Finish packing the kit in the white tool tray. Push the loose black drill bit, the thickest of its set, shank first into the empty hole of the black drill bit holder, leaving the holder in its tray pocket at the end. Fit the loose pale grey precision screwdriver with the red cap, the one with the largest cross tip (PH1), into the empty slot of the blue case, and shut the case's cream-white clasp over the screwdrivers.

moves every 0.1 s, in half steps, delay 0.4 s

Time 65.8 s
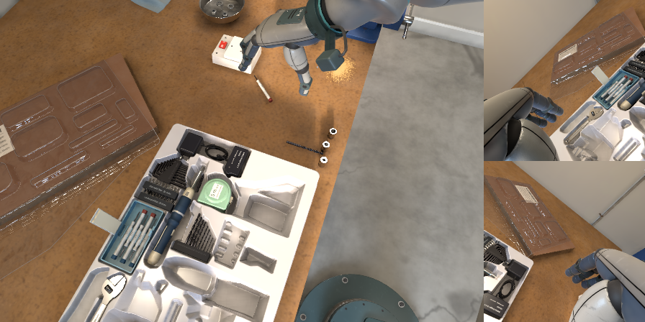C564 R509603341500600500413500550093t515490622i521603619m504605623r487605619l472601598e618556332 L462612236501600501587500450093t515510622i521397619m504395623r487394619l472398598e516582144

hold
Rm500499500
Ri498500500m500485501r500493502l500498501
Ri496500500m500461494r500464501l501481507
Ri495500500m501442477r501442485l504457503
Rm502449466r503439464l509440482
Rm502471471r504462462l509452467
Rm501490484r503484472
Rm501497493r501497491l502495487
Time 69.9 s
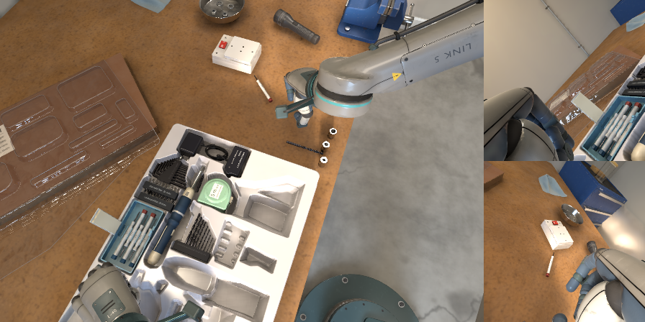C564 R523637346500600500481500598012t517526604i517571605m507536586r491531578l482532571e610554328 L439647265473592528560539431000t522455580i518450619m506464586r491468578l480468571e504587160

R515534506500524500500t500501500i500499500 L482494499496522501500e532418633
R521548507500534500500t501502499i501496498m500500499l501500499 L483496503492534499500
R523562508500542500500t500501500i500500501m500500501l501500500 L491508509486544496500
R523574508500544498500i500501501m500500501 L492518511485546494500
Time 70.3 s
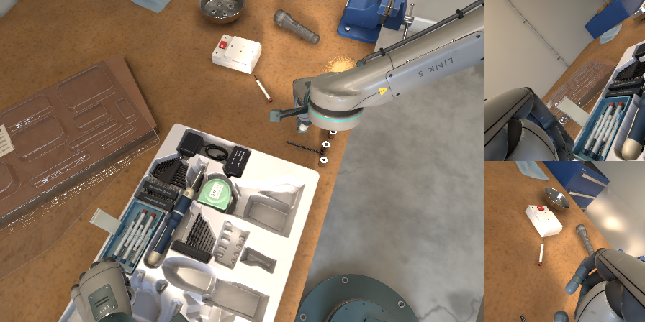C564 R526644347500600500497500600009t517528604i518567605m507536586r491531578l482532571e606555327 L439649267479593529548536420000t522455580i518450619m506464586r491468578l480468571e505572173

R519586507500536498500 L490516515487546494500
R513598506500524500500 L492514515489546494500
R508582503500512500500 L494512515489544494500
R502538502 L492512513488542496500
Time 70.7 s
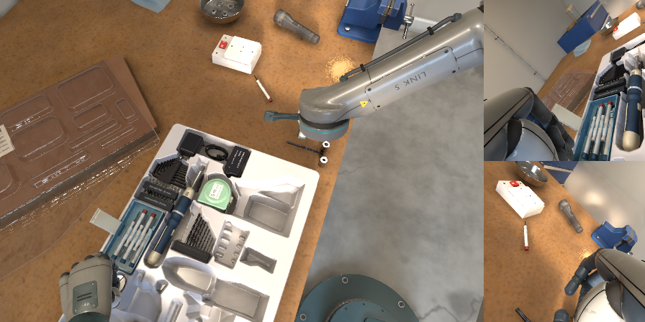C564 R531655349500600500524500597006t518529603i518565605m507536587r491531578l482532570e599559328 L436649268488595527525530408000t522455580i518450619m506464586r491468578l480468571e508563197

R500506500 L494510509490536496500
L498506502496520497500
L498500500500506500500
hold
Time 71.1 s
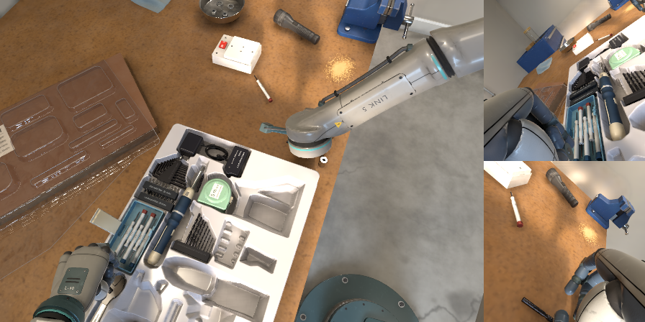C564 R533673350500600500539500592007t517529604i518566605m507536587r491531578l482532570e591569331 L434652271500598520493520402000t522455580i518450619m506464586r491468578l480468571e503577206

hold
R506520499
R511540498
R508544499500502500500
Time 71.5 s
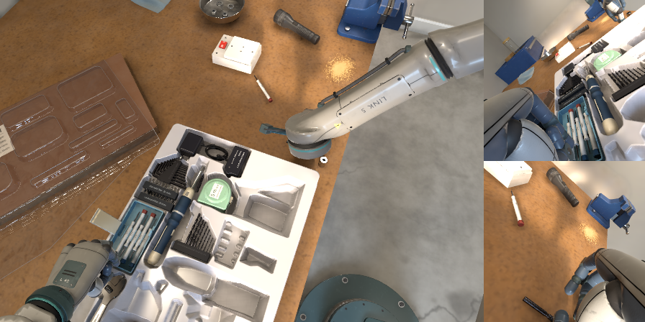C564 R533673350500600500539500592007t517529604i518566605m507536587r491531578l482532570e590569331 L434653271504598517480517403000t522455580i518450619m506464586r491468578l480468571e500590210

R502536500
R500520500
hold
hold
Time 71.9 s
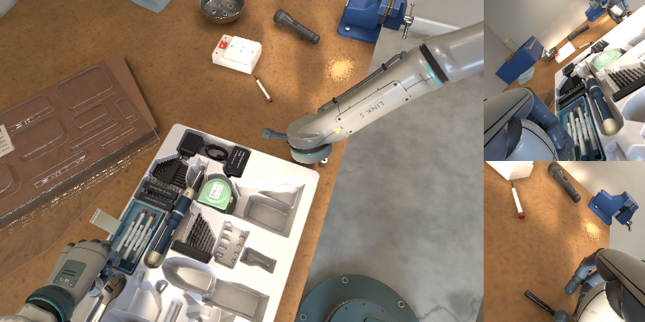C564 R535679349500600500539500592007t517529604i518566605m507536587r491531578l482532570e589572332 L434653271504598517481517403000t522455580i518450619m506464586r491468578l480468571e500590210

hold
R500504500
R500508500
R500510500
R500510500
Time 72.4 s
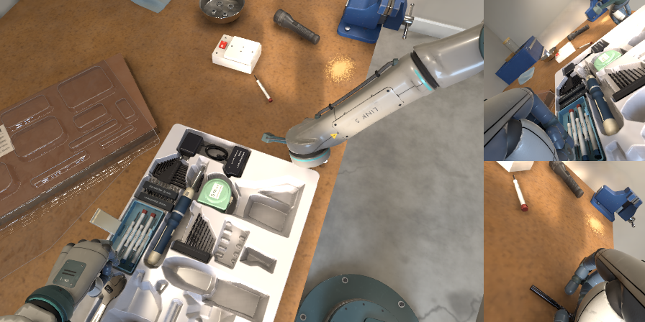C564 R535682349500600500540500592007t517529604i518566605m507536587r491531578l482532570e588575332 L434653271504598517481517403000t522455580i518450619m506464586r491468578l480468571e500590210

R500510500
R500500500
hold
hold
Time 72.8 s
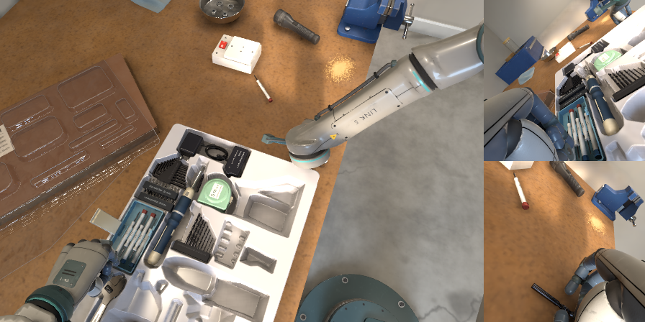C564 R535684349500600500540500592007t517529604i518566605m507536587r491531578l482532570e587575332 L434653272504598517481517403000t522455580i518450619m506464586r491468578l480468571e500590210

hold
hold
hold
Rt500501500i500499499
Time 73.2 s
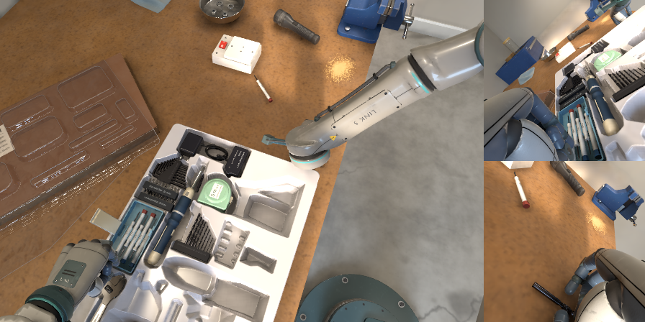C564 R535684349500600500540500592007t517529604i518566605m507536587r491531578l482532570e587576332 L434653271503598517481517403000t522455580i518450619m506464586r491468578l480468571e500590210

Rt500505500i500495499
hold
Ri500495499
Ri501495499
Rt500501500i501495499
Rt500502500i501496499
Rt500503500i500496499
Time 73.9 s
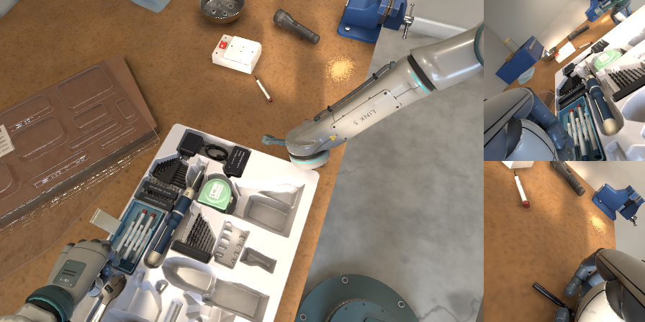C564 R535684349500600500540500592002t517532604i518563605m507536587r491531578l482532570e587576332 L434653272504598517481517403000t522455580i518450619m506464586r491468578l480468571e500590210

Rt500504500i500496499
Rt500504500
Rt500504500
Rt500503500i500499500
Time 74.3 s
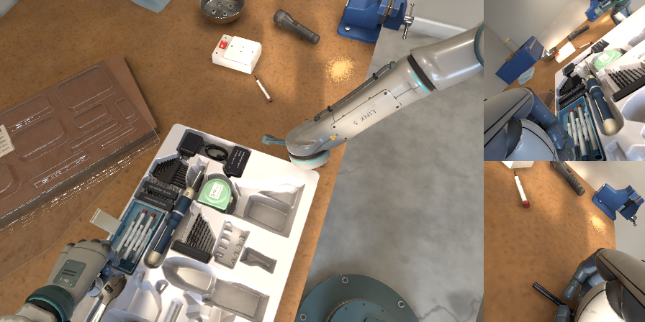C564 R535684349500600500540500592000t517535604i519557603m507536587r491531578l482532570e587576332 L434653272504598517481517403000t522455580i518450619m506464586r491468578l480468571e500590210

R500502500t500500499i500498499m500500499
Rt501502497i501496497m500499496r500499496l501499497
Rt501503497i501495497m500498496l502499496
Rt501505497m500498496r500499496
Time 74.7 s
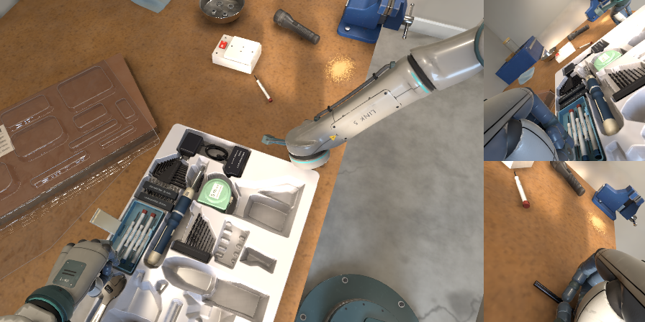C564 R535684349500600500540500592000t517539604i520554603m507536587r491531578l482532570e587576332 L434653272504598517481517403000t522455580i518450619m506464586r491468578l480468571e500590210

R500496500m500498496r500499496l502500496
R500492500m500498496r500499496l501499496
R500486500m500499496r500499496l501499496
R500480500m500499496r500499496l501499496
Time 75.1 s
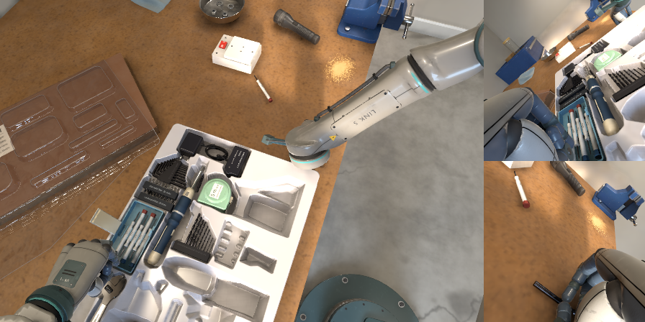C564 R535684349500600500540500592000t518538604i520553602m507535584r492531576l482531568e587576332 L434653272503598517481517403000t522455580i518450619m506464586r491468578l480468571e500590210

R500474500m500499496r500499496l501500497
R500468500m500499496r500499496l501500497
R500474500m500499496r500499496
R500488500
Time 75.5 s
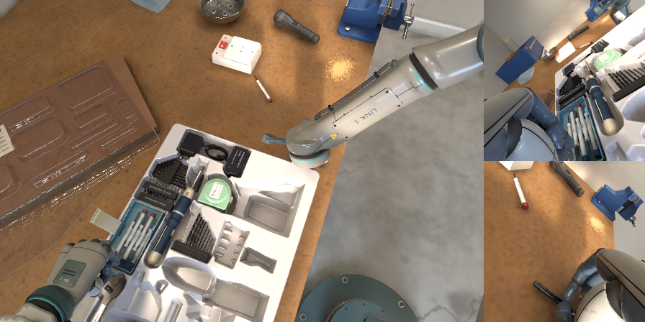C564 R535683349500600500540500592000t518538604i520552602m507533579r492529572l483530563e588575332 L434653272504598517481517403000t522455580i518450619m506464586r491468578l480468571e500590210

Rm500500497r500500497l500501499
hold
hold
R498474498502490500500t500506496m500501498r500500497
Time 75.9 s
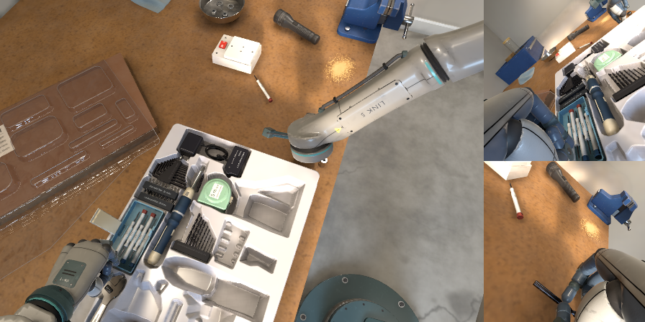C564 R535677349500600500540500592000t518538604i520552602m507532575r492528568l484530559e590571332 L434653272504598517481517403000t522455580i518450619m506464586r491468578l480468571e500590210

R498432498502474500500
R491420493502466500500
R482440483504464499500
R471464479504464499500
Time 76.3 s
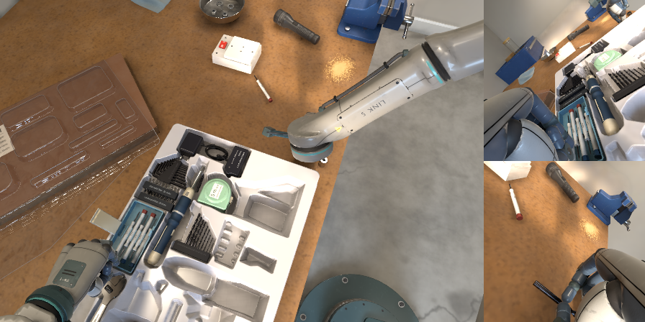C564 R535676349500600500539500592000t518538604i520552602m507532572r492528566l483531557e590571332 L433653272504598517481517403000t522455580i518450619m506464586r491468578l480468571e500590210

R463476476504462499500
R462480474502464500500
R462480472502464500500i500497499r500501498
R464482472504464501500
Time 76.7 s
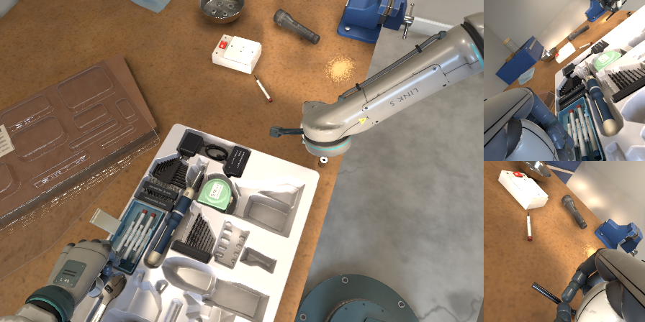C564 R532661347500600503514497599000t517538604i520552602m507533570r492528564l483531557e597562329 L434653271503598517481518403000t522455580i518450619m506464586r491468578l480468571e500590210

R462482472504462501500
R456486469504462501500
R449492466504464501500
R445496461502464498500
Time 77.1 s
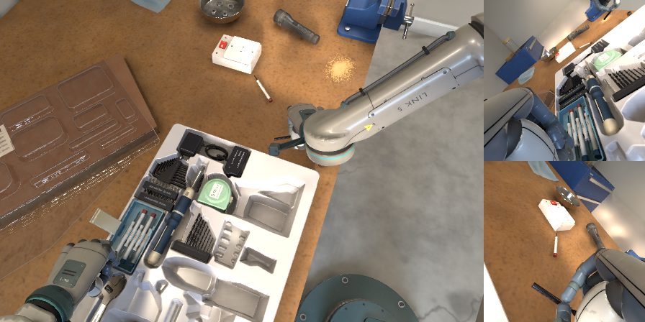C564 R523657341499600505486495599000t517538604i520552602m507533570r492528564l483531557e597559327 L434653271503598517481517403000t522455580i518450619m506464586r491468578l480468571e500590210

R442500458502462498500
R440502456504462501500
R438502456504464503500
R440502456502464500500
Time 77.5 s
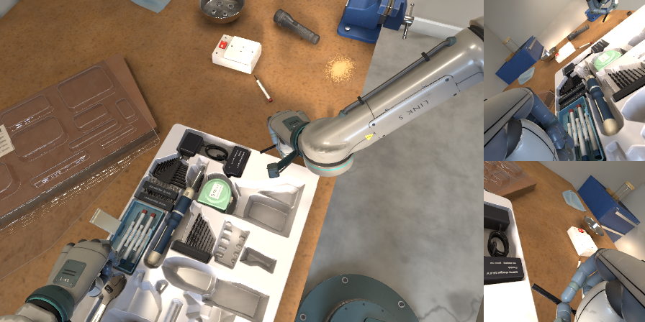C564 R513654334498600508459492591000t517538604i520552602m507533570r493529564l483531557e596558325 L434653272503598517481517403000t522455580i518450619m506464586r491468578l480468571e500590210

R440502456502462500500
R440502458504464501500
R438500458504464501500
R438502456502462500500
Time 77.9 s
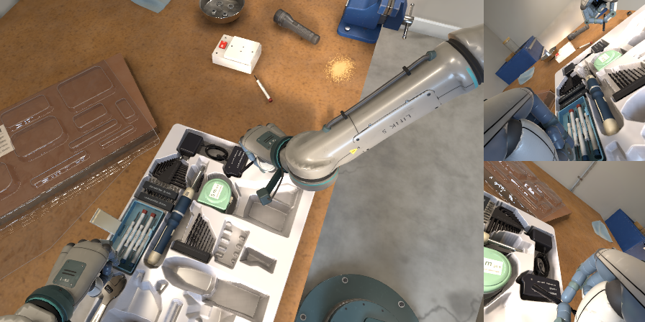C564 R500655324496599509435490575000t517538604i520552602m507533570r493529564l483531557e589560323 L434653272503598517481517403000t522455580i518450619m506464586r491468578l480468571e500590210

R440502456502462502500
R436510456502468502500
R429520450502472500500
R434528453502482500500
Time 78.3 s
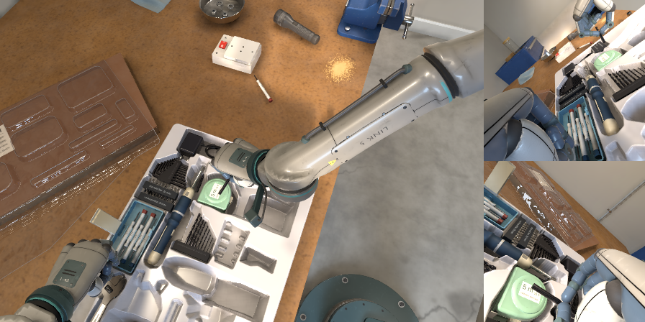C564 R487655314494599510416489554000t517538604i520552602m507533570r493529564l483531557e583564321 L434653272503598517481517403000t522455580i518450619m506464586r491468578l480468571e500590210

R449530464502492502500
R471522479
R489508492
hold
